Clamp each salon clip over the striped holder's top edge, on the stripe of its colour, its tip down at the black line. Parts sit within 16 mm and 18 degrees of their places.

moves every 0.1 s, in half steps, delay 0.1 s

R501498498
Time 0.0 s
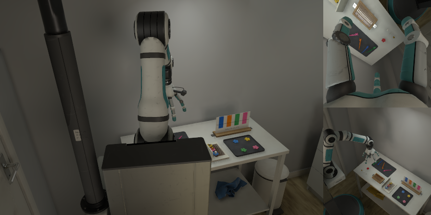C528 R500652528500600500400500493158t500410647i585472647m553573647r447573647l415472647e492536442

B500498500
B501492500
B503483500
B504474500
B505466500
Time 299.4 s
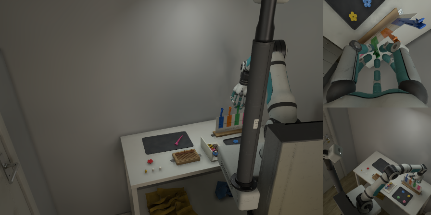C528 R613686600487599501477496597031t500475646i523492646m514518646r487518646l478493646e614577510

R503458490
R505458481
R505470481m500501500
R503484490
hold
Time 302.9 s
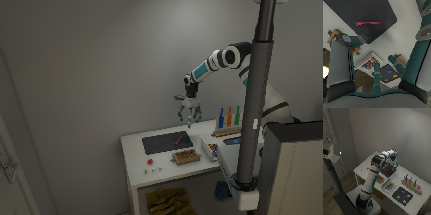C528 R531699577498600499600502503064t500452647i612464629m521529647r478530647l387464629e574579504

R424582478500560497500t500511499m497495499r505493499
R429586479501558498500t500511499m497495499r504495499
R445578485501546498500t500511500m498497500r503496500
R471564491502526501500t500511500r502497500
R493540496502510501500t500505498i500500501m496495498r504494498l501500501
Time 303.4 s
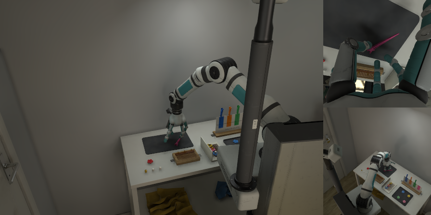C528 R514721573501600500591499459040t500470647i612464629m516522647r484522647l387464629e562595508

R500514497t500501500i501500500m500499500r501499500l500499500
R503500497t500502500
Rt500506498i498500502m497496498r503496498l502500501
Rt500515493i494502505m492490494r508490494l505502504
Rt500500501i499500500m501502500r499501500l499500500
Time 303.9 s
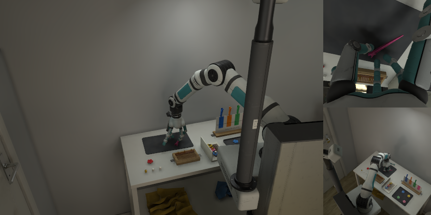C528 R514723573501600500591499458025t500478643i612464630m512516644r488516644l390464631e561597508

hold
R503496500i504499497
Ri502499499m502503502
hold
hold
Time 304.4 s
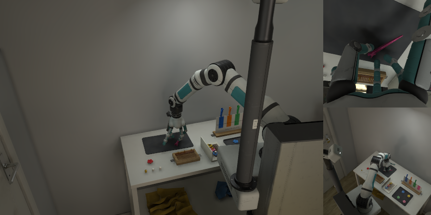C528 R514723573500600500591500458035t500474647i613463629m515521647r485520646l388463629e561597508

R504512495t500504500m498498500r501498501
R506526492t500505500m497496500r502497501
R507532495t500505500m497496500r503496500
R504526498t500505500m497495500r504495500
R503514497t500505500m497495500r504495500
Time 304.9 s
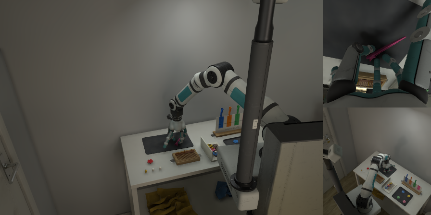C528 R515729573501600500591499458025t500480647i613463629m512517647r488517647l388463629e561600510

Rt500505500m497495500r503495500
Rt500505500m496495500r504495500
Rt500505500m496495499r504494499
R500500500502502501500t500505500m496495499r504494499
Rt500505500m496495500r504494499
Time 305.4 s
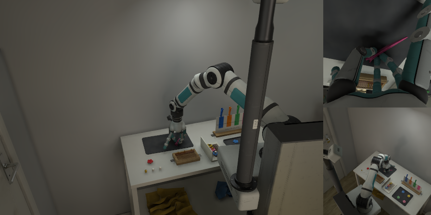C528 R515730572500600500590500457010t500487647i613463629m507510647r492511647l388463629e560600510

Rt500502500m497496500r504495499
Rt500503498m499498498r502497498
Rt500506496i497501502m497496496r504495496l504501504
Rt500507496i494502505l506502505
Ri494502505m496495497r504494497l506502505
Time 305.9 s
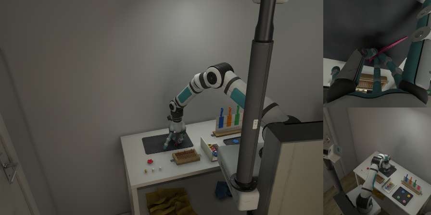C528 R515730573500600500590500457007t500489647i609464632m507509647r493510647l390464632e560600510

Ri494502505l506502505
Ri494502505l506502505
Ri494502505l506502505
R501496498i494502504l506502504
R500476497
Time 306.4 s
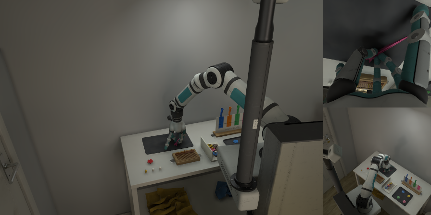C528 R515729573500600500590500457007t500489647i601467639m507509647r493510648l399467639e560600510

R496454489500498500500
R475442458500490500500i497501502l503501502
R455446426498482499500i496501502l504502502
R442450410498478499500
R439456405500478500500
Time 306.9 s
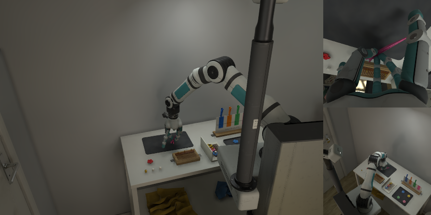C528 R506717559501600500595499468007t500489647i595469642m507509647r493509648l405469642e558589500

R439460405500476503500i499501501l502500501
R439464405500476503500
R439474402500476500500
R436486399500474500500
R436500399499474502500
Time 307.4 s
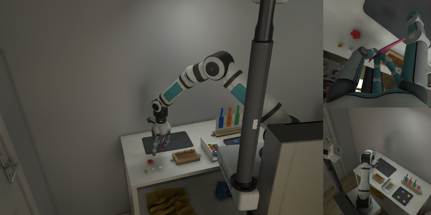C528 R488709532500600501600500491007t500489647i594470643m507509647r493509648l407469643e552581485

R436512402497474500500
R438526403498476499500
R439534405498476499500
R439536405500476500500
R441540406499476502500
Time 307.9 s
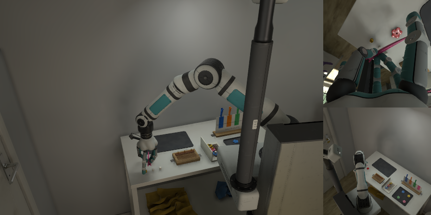C528 R470717505501600500599499515007t500489647i594470643m507509647r493509648l407469643e541587474

R447548417499480502500
R459552434499484502500
R477548462
R495540488500498503500
R503522500
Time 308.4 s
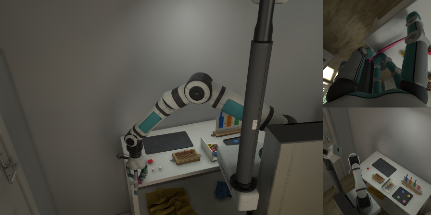C528 R461730491501600500596499527007t500489647i594470643m507509647r493509648l407469643e532597468

R503504500
R503502500
hold
Rt500505498m497496498r503497498
Rt500502499m499499499r501499499
Rt500499500m500501500r500501500
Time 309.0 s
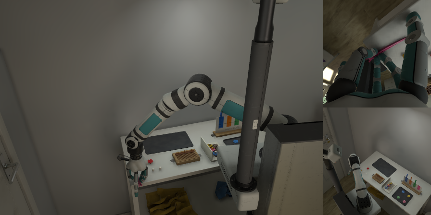C528 R461731491500600500596500527007t500488647i594470643m507509647r493509647l407469643e532598468

hold
Rt500499500m501501500r499501500
Rt500499500
Rt500497500m502503500r498503500
Rt500494500i506498496m503504500r496506500l493498496
Rt500493500i512496492m503504500r496506500l488496492
Rt500494500i513496491m503504500r496505500l487496491
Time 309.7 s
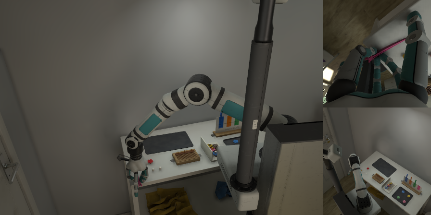C528 R461731491500600500596500527016t500484646i599468640m509512646r490513646l402468640e532598468

R503496500i512496491l489497492
R504480498i508497493m502503501l492498494
R503462497i506498494m500501500l493498494
R505454491t500504499i502499498m498497499r502497499l498499498
R506458487t500501500i502499498m499499500r501499500l497499498
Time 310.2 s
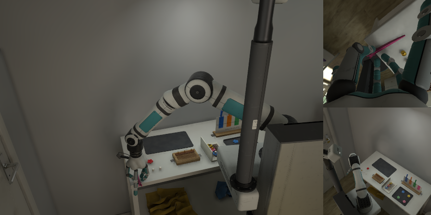C528 R461725490500600500596500527022t500481646i611464630m511515646r488516646l389464630e534593467

R503472490
Rt500503499i498500502m498498499r502498499l501500501
Rt500500501i501500500m500500501r500500501l500500499
Rt500501500m499499500r500499500l501500500
Rt500503498i498501502m498497498r502497498l503501502
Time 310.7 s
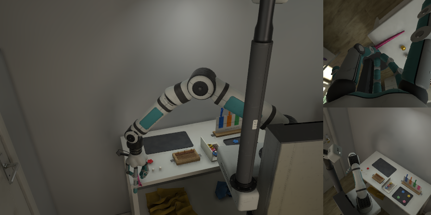C528 R461721489500600500596500527019t500482646i612463630m510513647r489514646l389464630e535591466

Rt500501500i501500499m501500500r501499500l499500500
Rt500496502i501500499m503504502r498503502l500500501
Rt500478508i495501504m513518507r487518507l506502505
Rt500458508i490503508m525535507r474537507l517505512
Rt500443502i483505512m532545503r465548501l518506513
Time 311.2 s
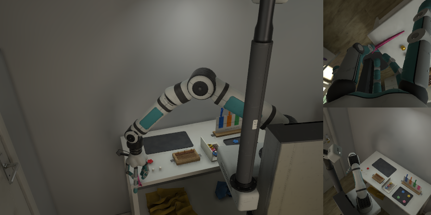C528 R461721489500600500596500527056t500463653i605466636m520528652r479529652l395466636e535591466

Rt500455496i481506510m528538497r470541495l519506511
Rt500472494m518525495r481526494
Rt500485495m512517494r490514495
Rt500490497
hold
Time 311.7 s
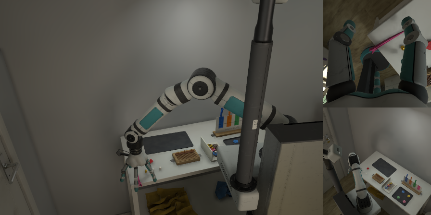C528 R461721489500600500596500527158t500412648i585472647m551570648r448572647l413472646e535591466

hold
R503496497505484497500t500508499i497501500m499498499r502498499l504501500
R502494494511468491500t500512499i493502500m497495499r504495499l507503500
R502490488517452486500t500511500i491503500m495493500r505493500l509503500
R502490486521440481500t500508500i490503500m494492500r505492500l510503500
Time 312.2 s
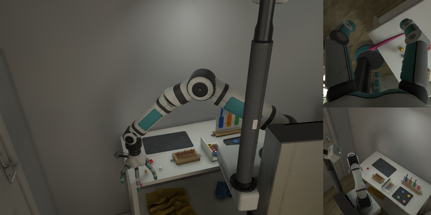C528 R462721488506600508588491547147t500421647i579474647m549567647r452567647l421474647e534592463

R502488486524436478500t500506500i490503500m494492500r506491500l510503500
R504488485523436475500t500505500i490503500m494491500r507491500l510503500
R504488485525436474500t500505500i490504500m494491500r507491500l510504500
R504490485526438472500t500505500i489504500m493491500r507491500l511504500
R504490485526440469500t500506500i489504500m493491500r506491500l511504500
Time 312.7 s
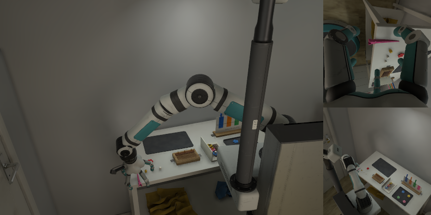C528 R462718485515592537540460583120t500430647i563480647m539554647r461554647l436480647e531594453

R504490485527440468500t500507500i489503500m493491500r507491500l511503500
R504490485527442468500t500508500i489503500m494491500r507491500l511503500
R504492485528444466500t500508500i489503500m493491500r507490500l511503500
R506492487531444463500t500508500i489504500m493491500r507490500l511504500
R506492487532446462500t500508500i489504500m493490500r507490500l511504500
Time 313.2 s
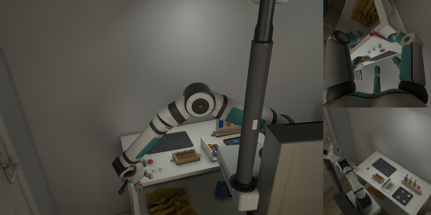C528 R463715482512572568476436573089t500441647i547484647m529541647r471540647l453484647e528598442

R506490487532448462500t500509500i489504500m493490500r507490500l511504500
R507492488532450462500t500510500i489504500m493490500r507490500l511504500
R507492488533450460500t500511500i489504500m493490500r507490500l511504500
R506492490535452459500t500511500i489504500m493490500r506491500l511503500
R506492490536454457500t500511500i494502500m496495500r503495500l506502500
